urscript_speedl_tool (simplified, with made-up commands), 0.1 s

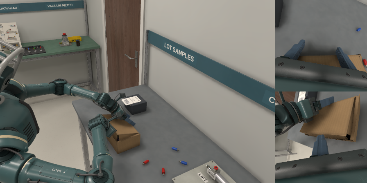R -128 721 893, 13 65 75, 71 47 -53, 0. L -25 786 1037, 69 72 10, 32 -17 -93, 88. Base. Camera 864, 1 50 87, 100 -2 0

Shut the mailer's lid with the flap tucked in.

right: speedl(in_tool([0.065, 0.086, 0.068, -0.08, -0.19, 0.10]), a=5)
right: rq_move(255)
left: speedl(in_tool([0.050, 0.006, -0.021, 0.00, 0.00, 0.00]), a=5)
left: rq_move(50)
set_base([0.000, 0.000, 0.00])
